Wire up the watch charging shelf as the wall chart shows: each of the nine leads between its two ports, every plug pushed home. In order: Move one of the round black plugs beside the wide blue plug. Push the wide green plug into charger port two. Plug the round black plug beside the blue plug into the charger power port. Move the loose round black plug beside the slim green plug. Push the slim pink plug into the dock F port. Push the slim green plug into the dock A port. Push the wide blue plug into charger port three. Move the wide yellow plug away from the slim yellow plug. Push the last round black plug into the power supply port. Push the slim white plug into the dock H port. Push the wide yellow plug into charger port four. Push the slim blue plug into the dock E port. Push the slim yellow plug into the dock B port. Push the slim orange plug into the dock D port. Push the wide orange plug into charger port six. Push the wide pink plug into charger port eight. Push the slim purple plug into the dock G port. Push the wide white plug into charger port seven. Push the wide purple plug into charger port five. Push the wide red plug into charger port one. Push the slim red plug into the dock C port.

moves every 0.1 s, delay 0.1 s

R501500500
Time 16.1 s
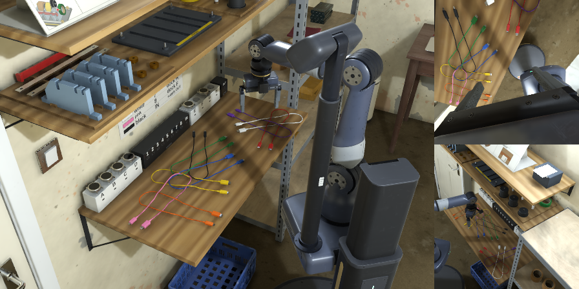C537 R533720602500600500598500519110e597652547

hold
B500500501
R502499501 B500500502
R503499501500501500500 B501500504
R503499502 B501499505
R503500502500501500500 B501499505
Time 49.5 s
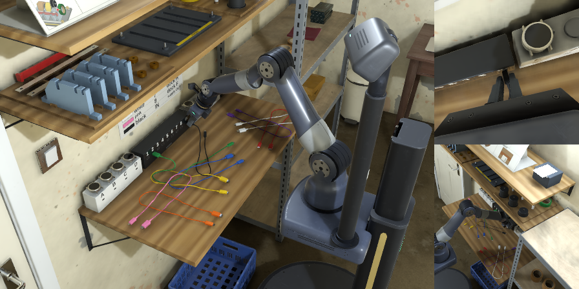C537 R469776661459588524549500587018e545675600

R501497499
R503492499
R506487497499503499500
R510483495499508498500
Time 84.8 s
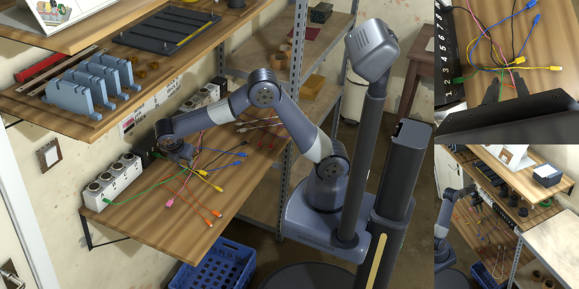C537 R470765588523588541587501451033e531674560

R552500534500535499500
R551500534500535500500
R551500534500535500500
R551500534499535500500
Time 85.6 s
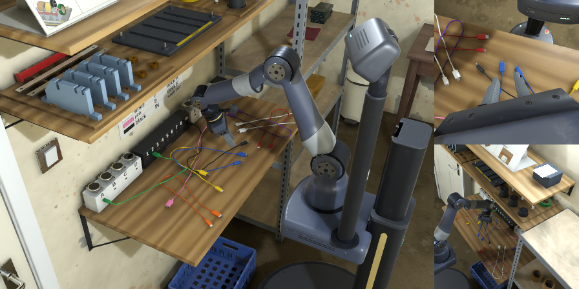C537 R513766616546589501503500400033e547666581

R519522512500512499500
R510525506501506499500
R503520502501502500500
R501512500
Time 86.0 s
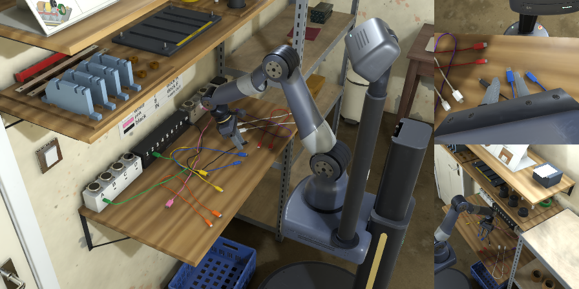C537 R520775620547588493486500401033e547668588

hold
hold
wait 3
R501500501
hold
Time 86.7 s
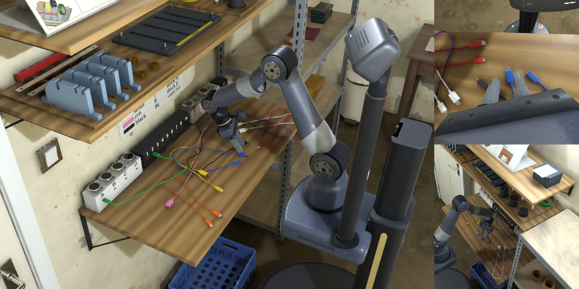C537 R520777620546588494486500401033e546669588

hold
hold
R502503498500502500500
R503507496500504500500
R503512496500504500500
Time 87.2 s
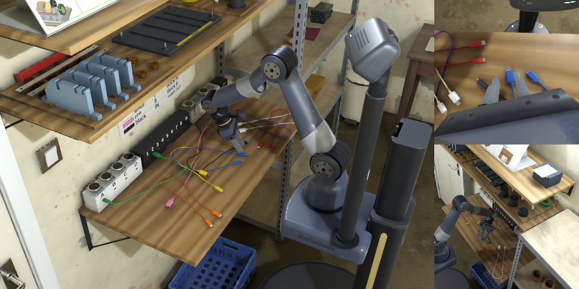C537 R520778620546588493485500401033e546669589

R503515497500504500500
R503513498
R502509499
R501504499
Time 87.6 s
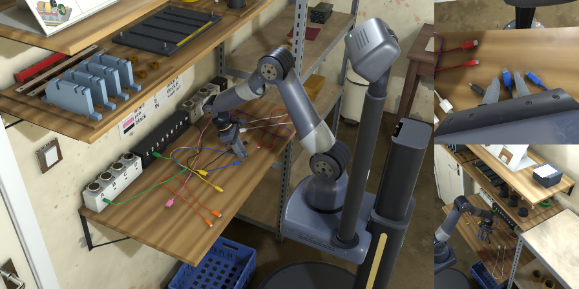C537 R521784619546588491480500402033e544671590

R501503500500500500467
hold
R501503500
hold
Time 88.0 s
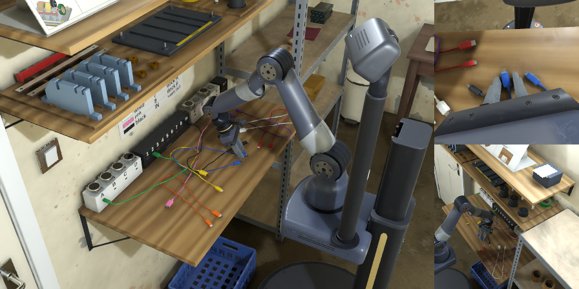C537 R521784618546588490480499402023e543672591

hold
hold
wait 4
R502497503
R502490502
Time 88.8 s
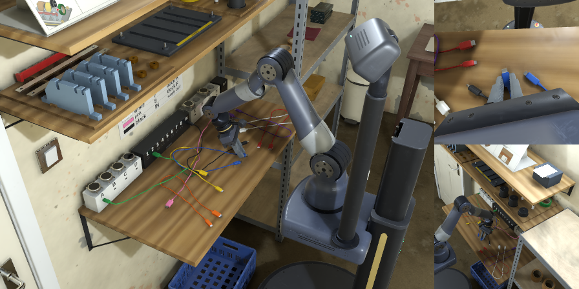C537 R521784618546588490480499402016e543672591

R499479500500497500500
R495472499500493500500
R487476499500485500500
R479485498500476500500
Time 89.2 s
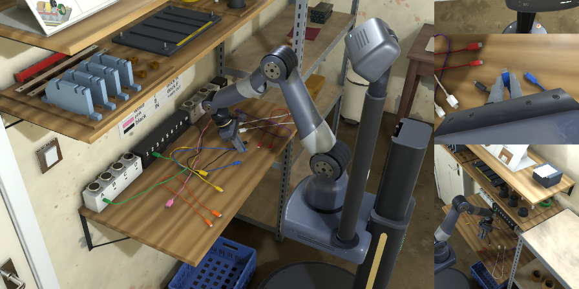C537 R520776619546588493485500401016e546669588

R471493497500466500500
R465498497500459500500
R462500496500456500500
R461500496500455500500
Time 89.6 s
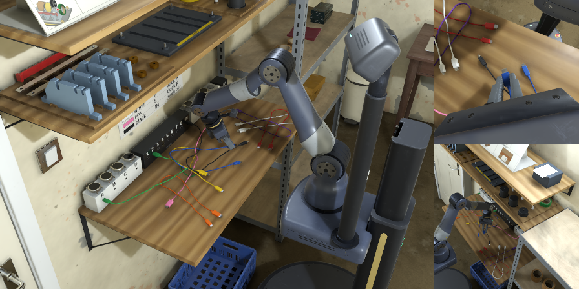C537 R508772618545588515532500405016e543669581

R462499497500455500500
R461499497500455501500
R462499497500455501500
R462499497500455501500
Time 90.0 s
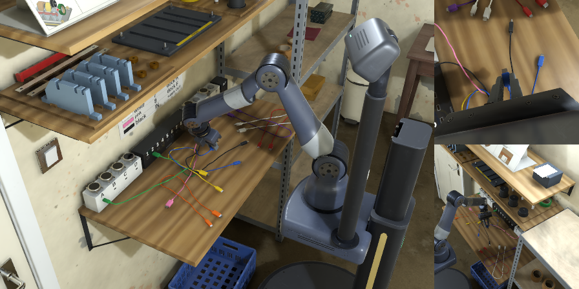C537 R491773616526588540584499446016e540669574

R462499497501455501500
R462500497501455500500
R461500496500455500500
R462500497499456500500
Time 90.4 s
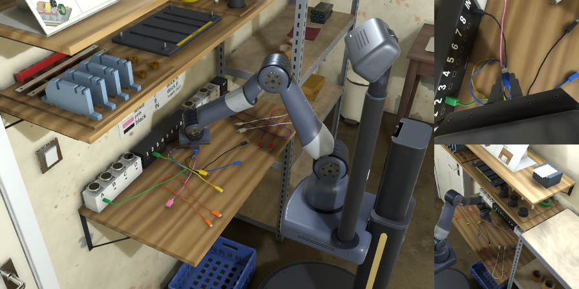C537 R474773615495588548599499511016e541668571

R464499497500457501500
R465500498500458501500
R469502500500465501500
R472504502499473501500
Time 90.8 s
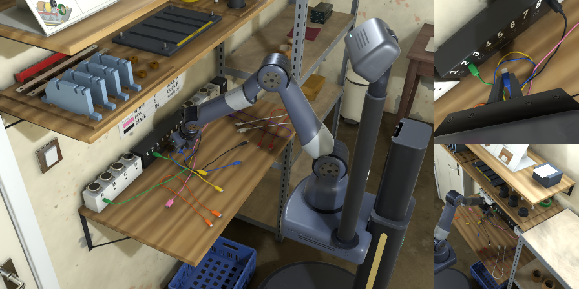C537 R457773613467588535573499569016e540668574

R478505503499483500500
R485505504500491500500
R491503504
R495501503500499501500
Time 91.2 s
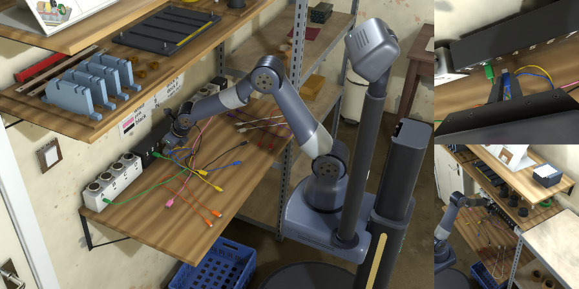C537 R447775614459588524551500586016e536673578

R498500502
R500499501
hold
R501499500
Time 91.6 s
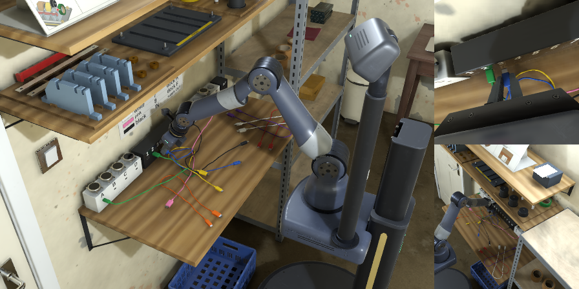C537 R445775615458587524550500587016e535674578

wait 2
R500499501500499500500
R499499502499499499500
R498499502499499499500
R498498502
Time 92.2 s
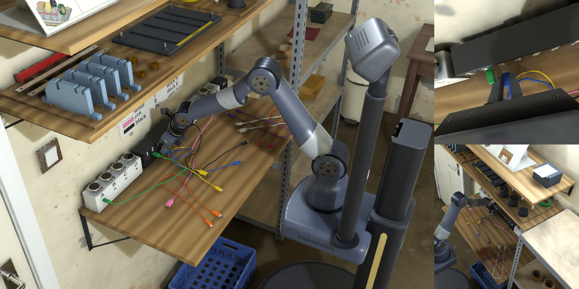C537 R445775616459588523549500587016e534674579

R497499503
R495499504
R494499504
R493499505
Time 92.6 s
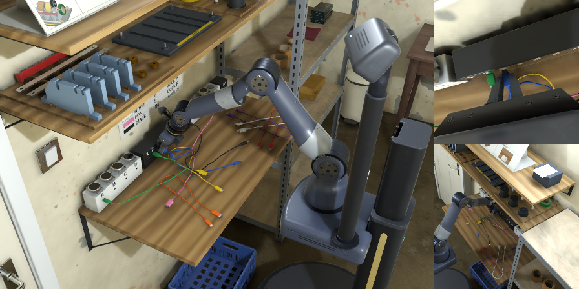C537 R443775617459588523549500587016e533675580

R491499506
R490499506
R492499505
R494499504
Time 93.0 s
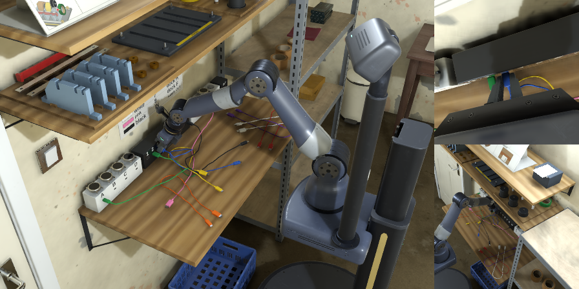C537 R441775618460589522549500587016e532677580

R498499502
R502499499
R503499499
hold
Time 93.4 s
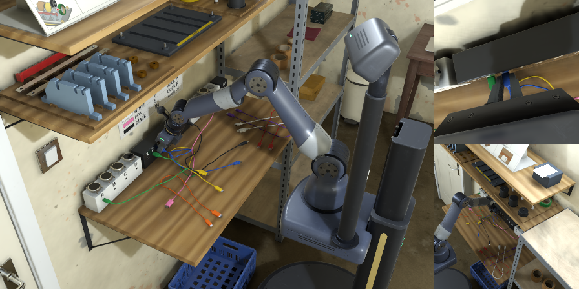C537 R441775618459588523549500587016e532676580

hold
R503499499500500500510
R503499499500500500507
hold
hold
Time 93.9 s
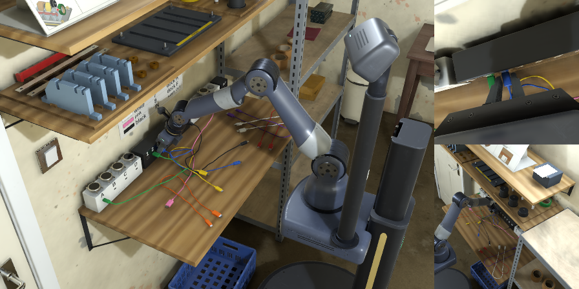C537 R442775617458588523549500587023e533676580

R502497500
R503491500
R507484497
R512479494499500498500
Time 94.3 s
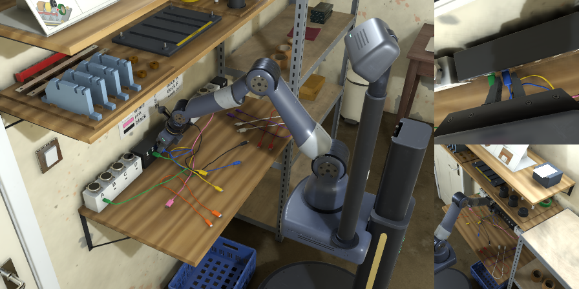C537 R442774617458588523549500587023e534675579

R519481489498500496506
R527488484497501494500
R536494479495501492500
R544498475494502491500
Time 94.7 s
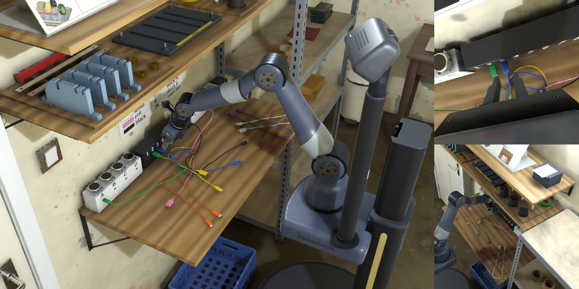C537 R450767613463591521549500587029e540669576

R548499473494502489500
R548500472494502488500
R544501475494501489500
R539503478494501491500
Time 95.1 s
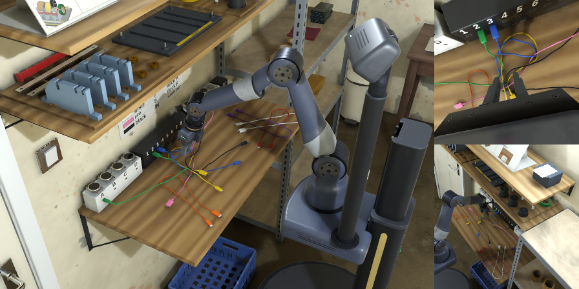C537 R469766601478596514552500586029e550663572

R529508484495501493500
R518515489497501496500
R509518495499501498500
R504515499
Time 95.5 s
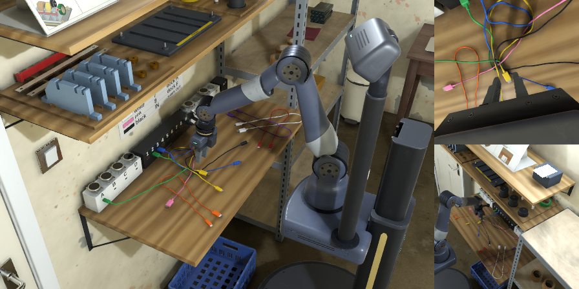C537 R481770594487599508553500585029e554660570

R501509500
R501503500
hold
hold
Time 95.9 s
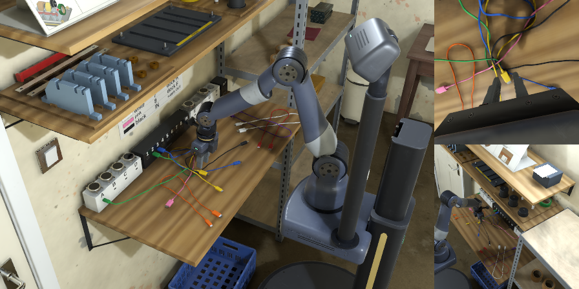C537 R482774593488599507553500585029e552662570

R502501498500495500495
R503504496500491500500
R504509495500490500500
R504514495500491500500
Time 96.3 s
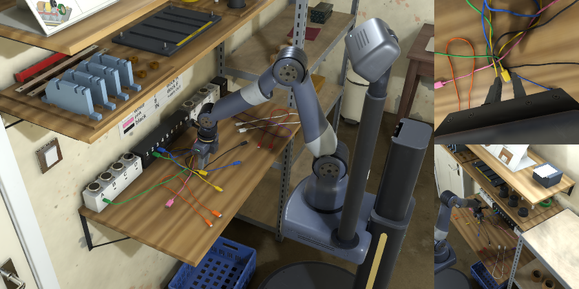C537 R483776592488599507546500589024e552661570

R503516497499494500500
R502515499
R500510500500500500500
R501506500
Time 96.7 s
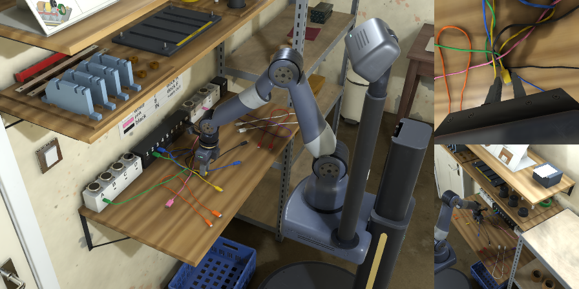C537 R484782591487599505540501592024e549663571

R501503500
hold
hold
R501499500500500500476
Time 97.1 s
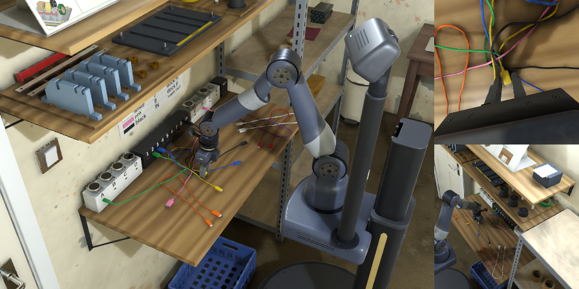C537 R483783591488599505540500592024e547664571

hold
hold
hold
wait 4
R501495501
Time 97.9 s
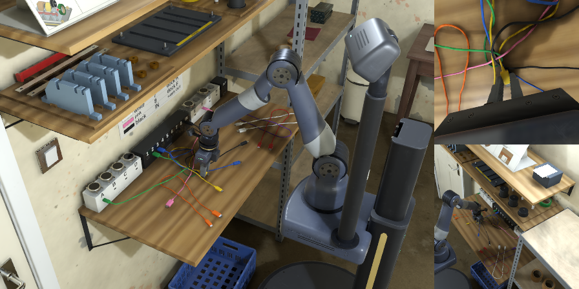C537 R484783591488599505540500592017e548664571

R501490502500498500500
R501486505500492500500
R501486510499485499500
R502490517499475498500
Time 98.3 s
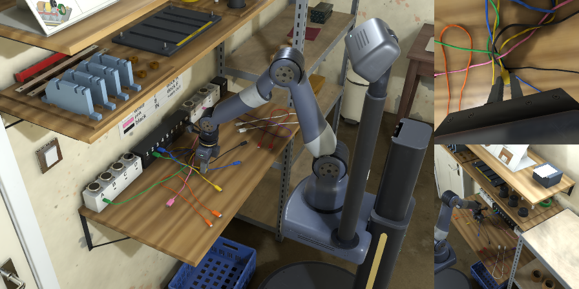C537 R484779592488599504532500595017e550663571

R503496522500466496500
R503499527501460496500
R502499529501457496500
R503499529501456496500
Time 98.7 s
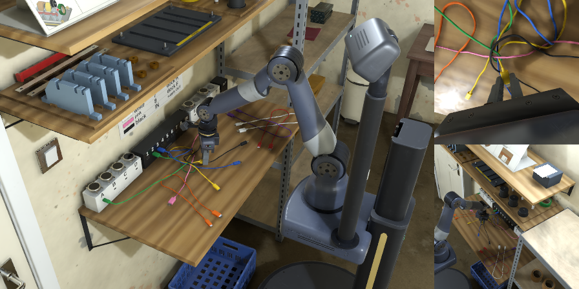C537 R484777602492600498481500598017e549664576

R503500528502456496500
R502501525503460497500
R502503522503466498500
R502509516502475499500
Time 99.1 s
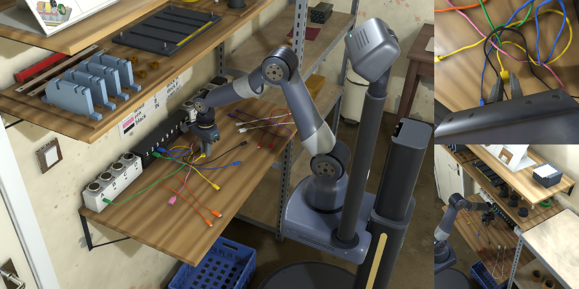C537 R485778613499600498428501569017e546667582

R502515510502485499500
R501515505501493500500
R501511501500497500510
R501505500500499500507
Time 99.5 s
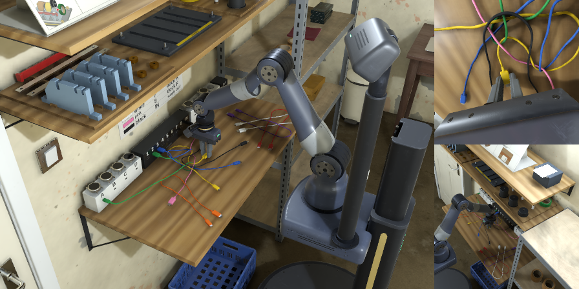C537 R485784617500600500415500553017e543670585

hold
hold
hold
hold
R501497500
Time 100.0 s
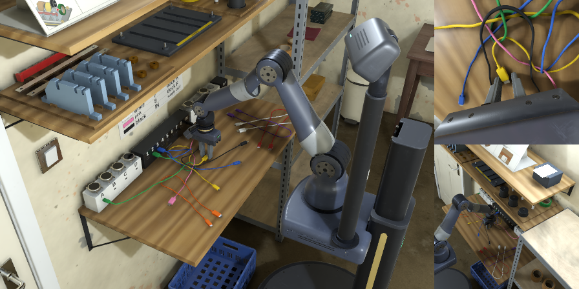C537 R485784617500600500415500552024e542671586

R501493500
R501488500500500500506
R501484500
R501483500
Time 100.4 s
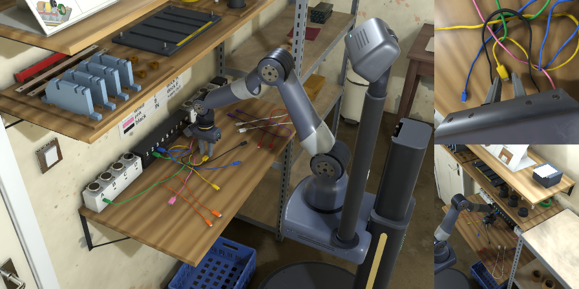C537 R485781617500600500415501552029e543670585

R501486500
R501491500
R501496500
hold
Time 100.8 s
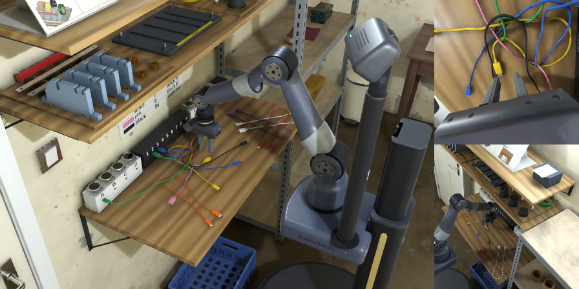C537 R485776617500600500415501552030e546668584

hold
hold
hold
R501495500500501500500
R501490500500502501500
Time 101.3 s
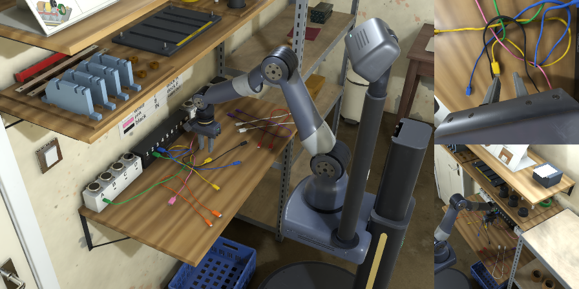C537 R485776617501600500415501552030e546668584

R504486501499508501500
R508485503498517501500
R511490506497528503500
R515496508496538504500
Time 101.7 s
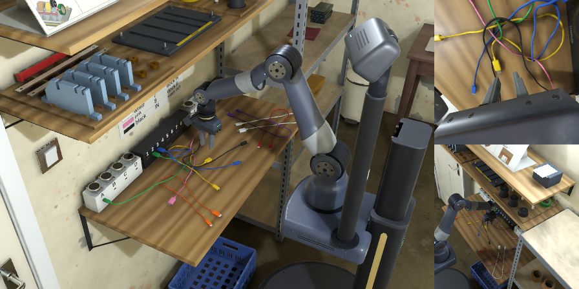C537 R487771618499600498423500564030e549666583

R517499509497545505500
R519499509498549506500
R519499510499550507500
R519500510500549507500
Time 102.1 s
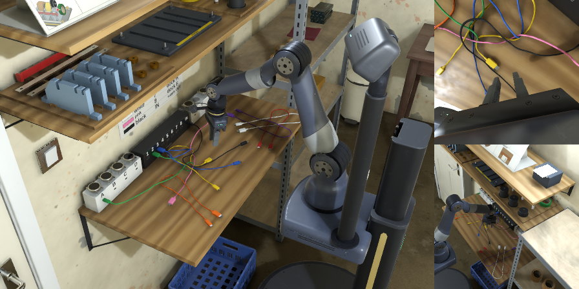C537 R494770621490599498477500597030e556662583

R519500510501550507500
R519499510502550507500
R518499510504549506500
R518500510505548505500
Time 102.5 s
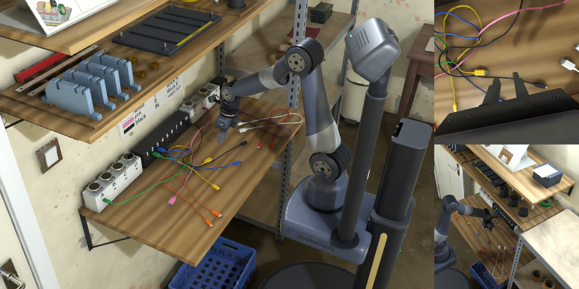C537 R502770626482598510549500587030e564658580

R518500509505547504500
R517500509506546503500
R517499509506547502500
R518499510507548501500
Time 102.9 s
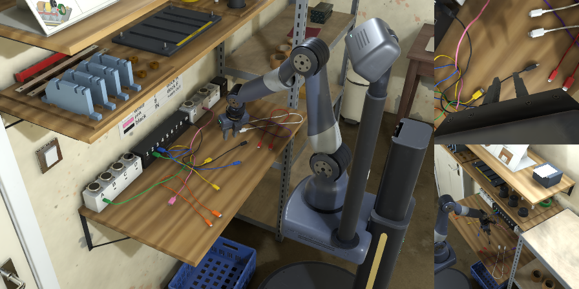C537 R509770630490595529593500536030e566657576

R518499510507549500500
R518500510507550499500
R517500510507548498500
R516502509506543497500
